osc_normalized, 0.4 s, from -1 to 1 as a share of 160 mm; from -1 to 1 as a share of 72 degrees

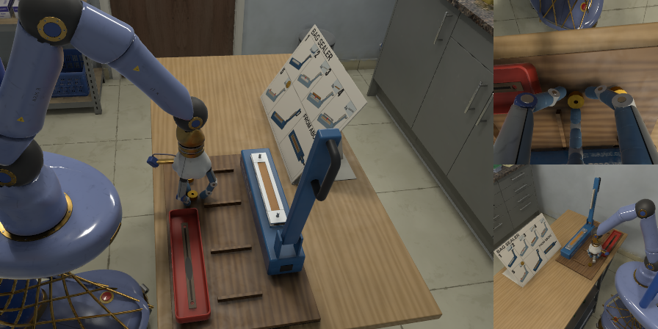R 380 172 28, -1 0 -100, 20 98 0, 35, tips 0 -26 147, 22 13 147, -22 12 147. Base. Camera 619 -518 818, -11 72 -68, 97 21 7

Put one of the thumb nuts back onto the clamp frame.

[0.000, 0.000, 0.000, 0.000, 0.000, 0.000, 0.69, 0.000, 0.047, -0.002, -0.040, -0.024, 0.000, 0.028, -0.013, -0.001, 0.000, 0.000, 0.000]
